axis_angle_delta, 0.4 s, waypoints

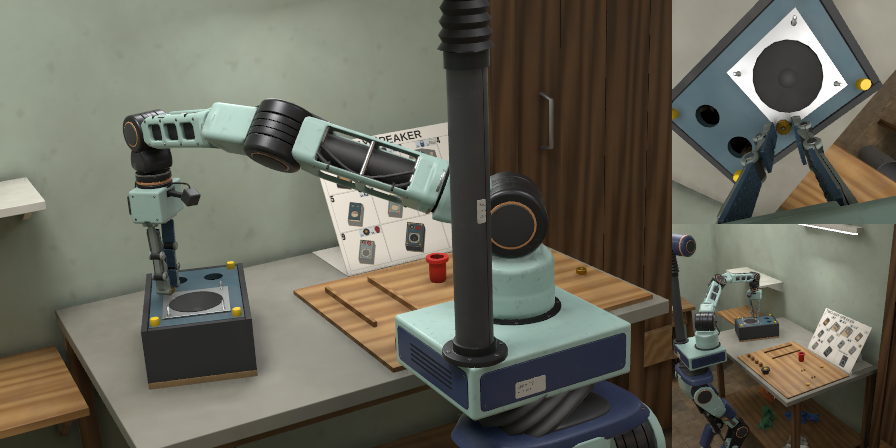R 561 391 145, 0 0 -100, -75 66 0, 26. Base. Camera -1165 812 796, 87 -39 -31, -43 -90 -7

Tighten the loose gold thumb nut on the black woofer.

position: 0.1 -0.1 0.2; rotation: 0.00 0.00 1.00 55.2
base: 0.0 0.0 0.0
